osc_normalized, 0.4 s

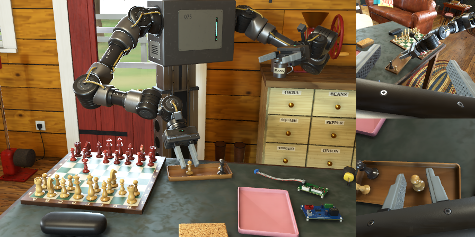R 603 -298 39, 76 -5 -65, -7 -100 0, 34. L 519 77 329, 5 -98 -17, -99 -3 -12, 110. Camera 1528 -791 534, -85 42 -31, 44 90 0

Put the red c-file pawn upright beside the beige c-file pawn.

[-0.064, -0.017, 0.099, 0.000, 0.000, 0.000, 0.38, 0.000, 0.000, 0.000, 0.000, 0.000, 0.000, -1.00]
